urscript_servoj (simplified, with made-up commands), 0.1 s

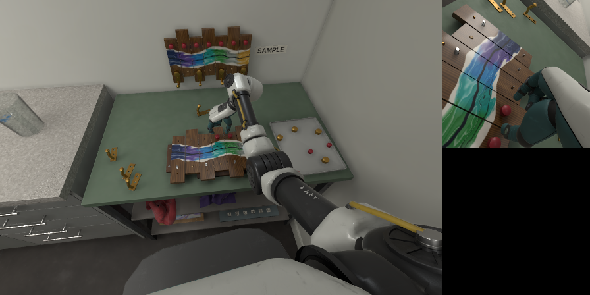R joints 43 1 61 37 -95 -74, 575 -136 76, 0 0 -100, 18 98 0, 26, tips 15 18 125, 16 75 126, 6 44 69, -10 41 60, -22 41 54. Torso joints 441. Base. Head -14 54. Camera 65 -19 685, 57 -14 -81, -24 -97 0
servoj([0.7536, 0.0160, 1.0672, 0.6477, -1.6639, -1.2922])
rq_move(186)
set_thumb([0.015, 0.018, 0.125])
set_index([0.016, 0.075, 0.126])
set_middle([0.006, 0.044, 0.069])
set_ring([-0.010, 0.041, 0.060])
set_little([-0.022, 0.041, 0.054])
set_torso([0.441])
set_base([0.000, 0.000, 0.0000])
set_head([-0.2388, 0.9413])

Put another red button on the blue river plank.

servoj([0.6212, 0.1037, 1.3137, 0.6916, -1.6591, -1.0849])
rq_move(182)
set_index([0.016, 0.076, 0.125])
set_middle([0.007, 0.044, 0.074])
set_ring([-0.010, 0.041, 0.064])
set_little([-0.021, 0.040, 0.057])
set_base([0.000, 0.000, -0.0003])
set_head([-0.2409, 0.9413])
